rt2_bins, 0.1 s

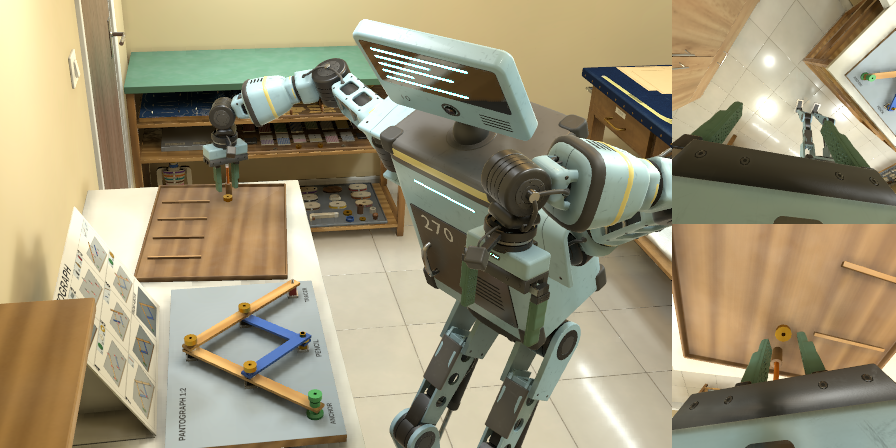R 196 -780 54, 0 0 -100, 99 -11 0, 37. L 452 418 389, 0 0 -100, 0 -100 0, 110. Base. Camera 1245 1063 1067, -54 -70 -47, -79 61 1

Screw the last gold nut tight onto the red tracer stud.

0 128 128 125 128 128 128 170 128 128 128 128 128 128 0 128 128 128
